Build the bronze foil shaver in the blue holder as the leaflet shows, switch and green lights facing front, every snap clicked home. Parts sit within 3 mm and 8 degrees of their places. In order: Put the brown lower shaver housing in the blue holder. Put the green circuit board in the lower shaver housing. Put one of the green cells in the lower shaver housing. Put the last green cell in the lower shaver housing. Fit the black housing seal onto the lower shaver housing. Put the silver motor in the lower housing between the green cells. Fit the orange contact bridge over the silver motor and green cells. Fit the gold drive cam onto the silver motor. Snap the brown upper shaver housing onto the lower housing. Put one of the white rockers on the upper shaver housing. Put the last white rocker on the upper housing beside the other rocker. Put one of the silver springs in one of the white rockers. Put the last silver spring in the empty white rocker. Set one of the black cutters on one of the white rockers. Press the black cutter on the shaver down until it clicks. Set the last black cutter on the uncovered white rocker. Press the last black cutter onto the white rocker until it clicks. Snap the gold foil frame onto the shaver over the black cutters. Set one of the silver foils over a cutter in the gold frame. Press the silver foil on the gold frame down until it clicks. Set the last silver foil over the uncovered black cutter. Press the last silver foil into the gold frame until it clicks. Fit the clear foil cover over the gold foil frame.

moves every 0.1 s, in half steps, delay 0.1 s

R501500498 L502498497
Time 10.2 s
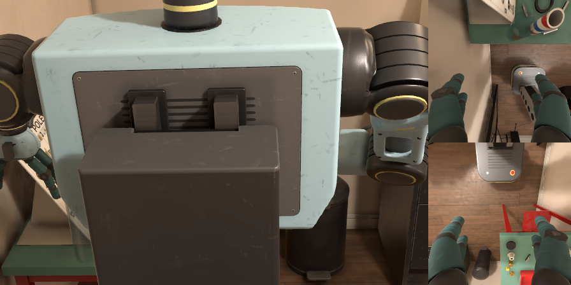C528 R500685491500600500400500506112t519434631i519566631m481566631r481434631e570623460 L400663512500600500600500494112t519566631i519434631m481434631r481566631e376604439

L507492512500502500500
L512484532500506500500
L519474558500510500500
L523468577500514500500
L525466579502514501500
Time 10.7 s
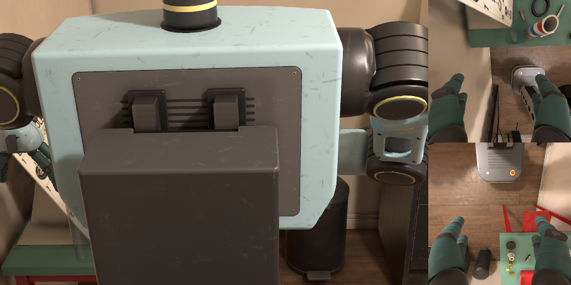C528 R499685491500600500400500506112t519434631i519566631m481566631r481434631e569623460 L402660519501600499599499490112t519566631i519434631m481434631r481566631e380607446

L524470566502512501500
R502498497 L518478543502508501500
hold
hold
hold
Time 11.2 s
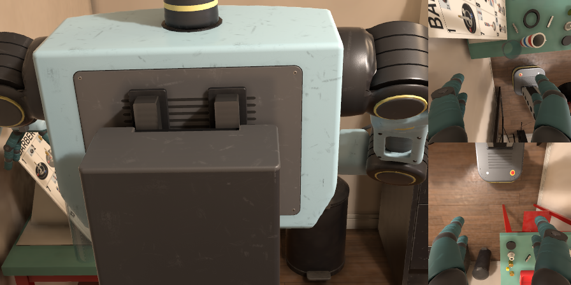C528 R500685491500600500400500506112t519434631i519566631m481566631r481434631e569623460 L404657528500600499599500484112t519566631i519434631m481434631r481566631e385608454

hold
hold
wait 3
L503498495
hold
hold
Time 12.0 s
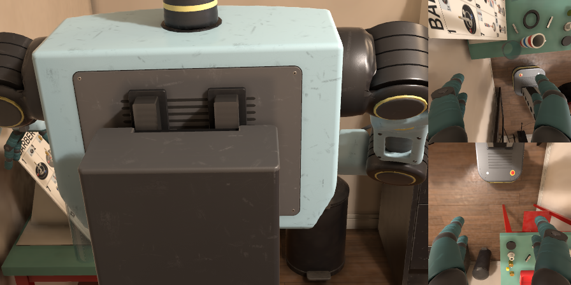C528 R499685491500600500400500506112t519434631i519566631m481566631r481434631e569623460 L405656528500600500599500484112t519566631i519434631m481434631r481566631e385608454

hold
Le498494503
L503496499e484472506
Le473450509
Le466434511
L501498496e468428512
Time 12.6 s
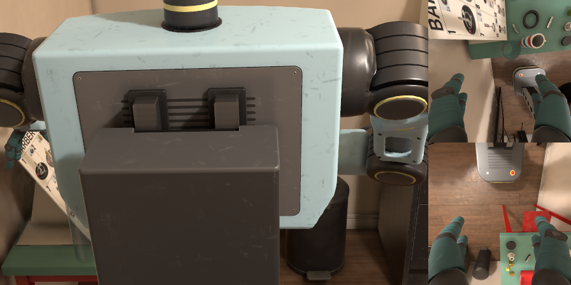C528 R500685491500600500400500506112t519434631i519566631m481566631r481434631e569623460 L405656528500600500599500484112t519566631i519434631m481434631r481566631e383605455

Le473432511
Le480434513
Le484438513
Le488442514
Le491444513
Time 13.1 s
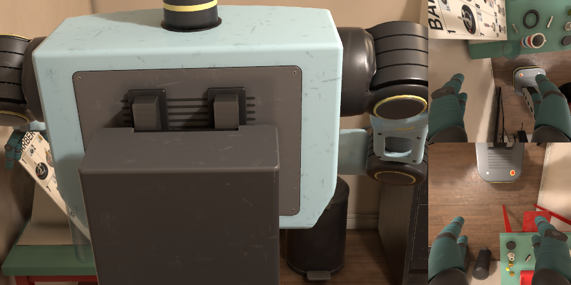C528 R499685491500600500400500506112t519434631i519566631m481566631r481434631e569623460 L405656528500600500599500484112t519566631i519434631m481434631r481566631e377589458

Le496450514
Le498458513
hold
hold
hold
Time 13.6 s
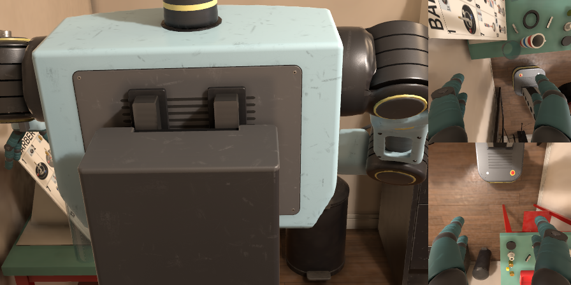C528 R500685491500600500400500506112t519434631i519566631m481566631r481434631e569623460 L405656528500600500599500484112t519566631i519434631m481434631r481566631e376582459

hold
hold
R510496485 L527496496
R519494472 L557496494
R528492456 L596494491
R533490450 L624492490
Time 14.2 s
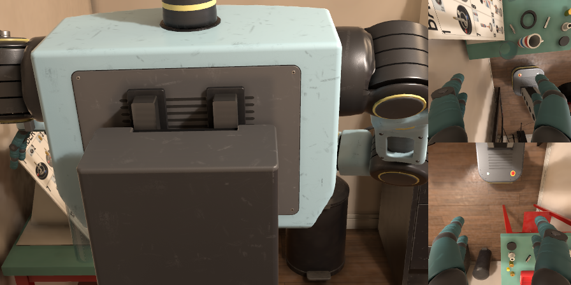C528 R501684488500600500400500506112t519434631i519566631m481566631r481434631e572623459 L411656528500600500599500484112t519566631i519434631m481434631r481566631e378582461

R530492455 L644490489e542510556
R523492465 L651490489
R514496478 L654490488
L651492489
R504500493 L642492488
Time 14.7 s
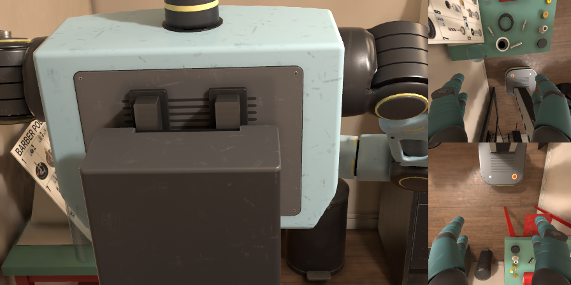C528 R505683482500600500400500506112t519434631i519566631m481566631r481434631e577623456 L440655526500600500599500484112t519566631i519434631m481434631r481566631e387585472

L627492488
L602494490
L575494492e546504532
L545496494
hold
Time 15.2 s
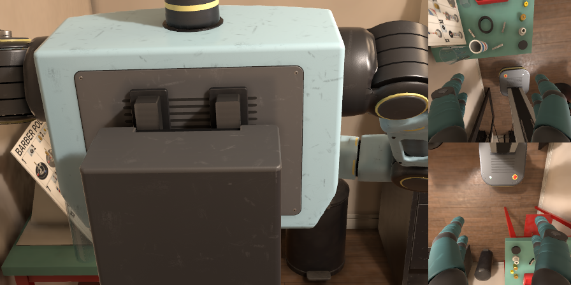C528 R506683481500600500400500506112t519434631i519566631m481566631r481434631e578623456 L459653525500600500599500484112t519566631i519434631m481434631r481566631e398587481

hold
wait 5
R502498497
hold
hold
hold
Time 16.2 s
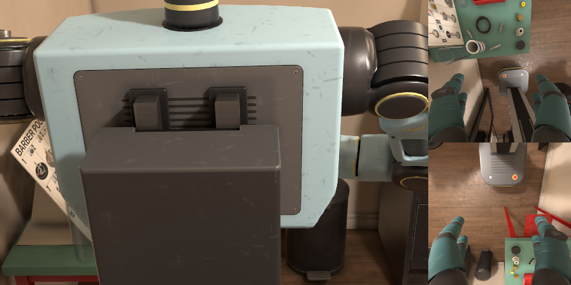C528 R506683481500600500400500506112t519434631i519566631m481566631r481434631e578623456 L460653525500600500599500484112t519566631i519434631m481434631r481566631e398587481

hold
B502497501
B504493504
B508487507
B511481510
B515475513
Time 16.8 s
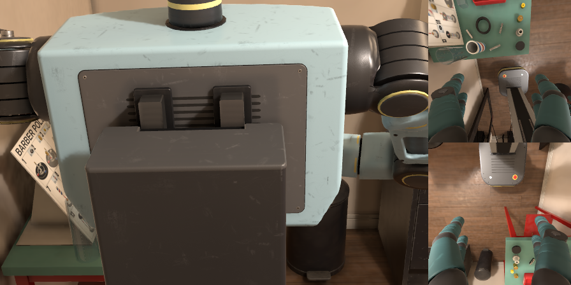C528 R508683483501600500400501505112t519434631i519566631m481566631r481434631e582623460 L462653526500600500599500485112t519566631i519434631m481434631r481566631e402587482

B518470515
B521465518
B524461521
B527457523
B530453525
